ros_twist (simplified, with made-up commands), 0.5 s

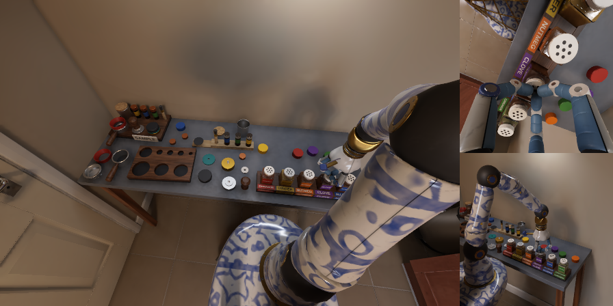R 377 -165 927, 1 0 -100, 100 0 1, 7, tips 0 -15 133, 9 5 133, -8 5 133. Base. Camera 12 159 1519, 58 7 -81, 11 -99 0

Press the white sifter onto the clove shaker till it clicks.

twist: {linear: {x: 0.002, y: -0.002, z: -0.033}, angular: {x: 0.00, y: 0.00, z: 0.00}}
gripper: {position: 0.000}
thumb: {thumb_x: 0.000, thumb_y: 0.013, thumb_z: -0.001}
index: {index_x: -0.006, index_y: -0.003, index_z: 0.000}
middle: {middle_x: 0.003, middle_y: -0.002, middle_z: 0.000}
cmd_vel: {linear: {x: 0.000, y: 0.000}, angular: {z: 0.000}}
